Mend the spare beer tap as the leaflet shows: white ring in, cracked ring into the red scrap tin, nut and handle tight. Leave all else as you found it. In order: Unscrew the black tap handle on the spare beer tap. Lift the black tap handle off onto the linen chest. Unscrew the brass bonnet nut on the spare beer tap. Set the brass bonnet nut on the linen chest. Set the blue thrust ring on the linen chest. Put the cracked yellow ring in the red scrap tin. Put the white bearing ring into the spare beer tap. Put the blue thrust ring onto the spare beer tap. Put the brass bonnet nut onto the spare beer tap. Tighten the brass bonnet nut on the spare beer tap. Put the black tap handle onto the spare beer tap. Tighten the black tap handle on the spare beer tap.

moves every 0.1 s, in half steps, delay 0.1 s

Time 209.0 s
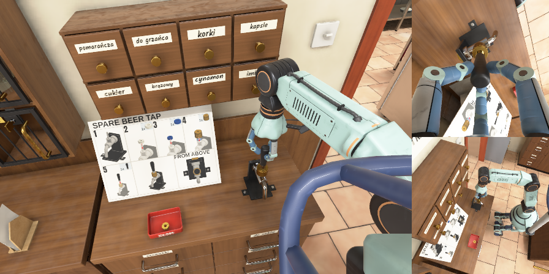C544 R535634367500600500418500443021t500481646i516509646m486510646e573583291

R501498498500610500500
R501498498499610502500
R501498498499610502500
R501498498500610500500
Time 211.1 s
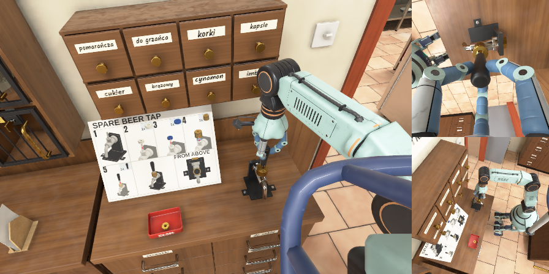C544 R535634367500600500552500585021t500481646i518507646m487512646e573583291

R496498499500532500500i470492483m518475483
R498498499499532502500
R499498497499522502500t500522488i470495483m517473483
Ri470497483m516471482
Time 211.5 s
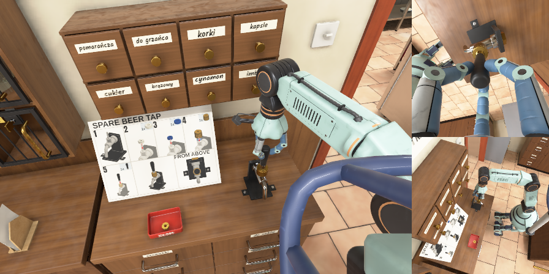C544 R535634367500600500568500573021t500481646i518505645m488514646e573583291

hold
Ri469499483m515470482
Rt500517492i476496488m514477487
Rt500506498i492499497m505493497
Rt500499500i501500500m499500500
R498498499t500497500i502502500m497501500
Rt500495500i504503500m495501500
Rt500482500i514511500m482506500
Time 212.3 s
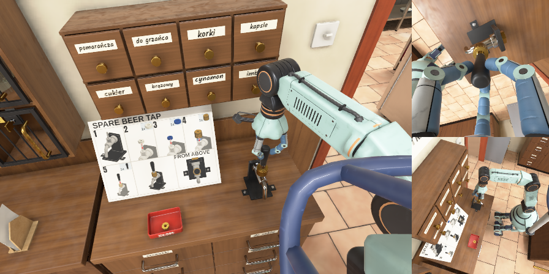C544 R535634367500600500571500570026t500479646i520505646m487517646e573583291

Rt500472500i523518500m468513498
Rt500473501i523518501m470511500
Rt500483500m481506500
Ri507506500
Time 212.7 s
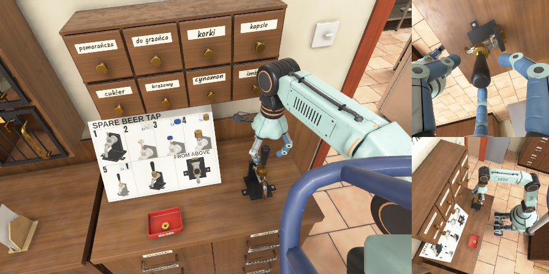C544 R535634367500600500571500570074t500454647i539520647m462526646e573583291

hold
hold
R500496500
R500484500
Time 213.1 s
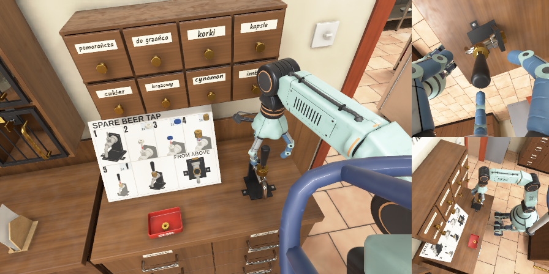C544 R535634367500600500571500570089t500447647i546526647m454527646e573583291

R500466500
R501444498
R501428492
R505430466
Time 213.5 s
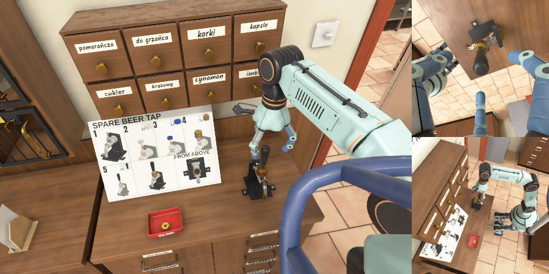C544 R535624367500600500571500570090t500447647i546526647m454527646e573583292

R509444438
R514466416
R515488414
R510498434
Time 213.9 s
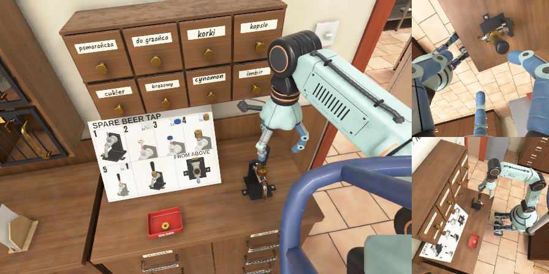C544 R537614353500600501571500570090t500447647i546526647m454527646e576580283

R508500456
R504500480
R500500494
hold
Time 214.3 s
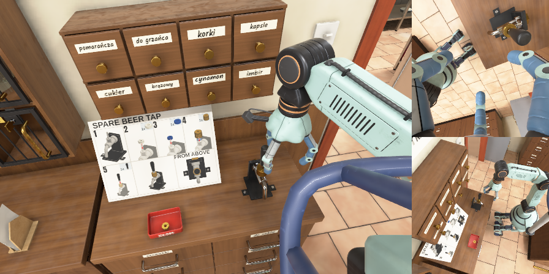C544 R538614345500600500571500570090t500447647i546526647m454527646e582577274

hold
hold
hold
hold
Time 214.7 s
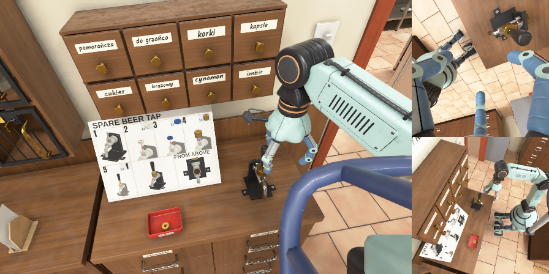C544 R538614345500600500571500570090t500447647i546526647m454527646e582577274

hold
hold
hold
hold
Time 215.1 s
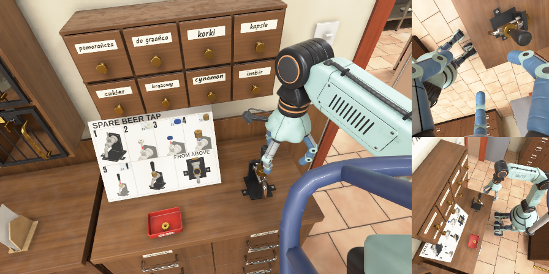C544 R538614345500600500571500570090t500447647i546526647m454527646e582577274

done
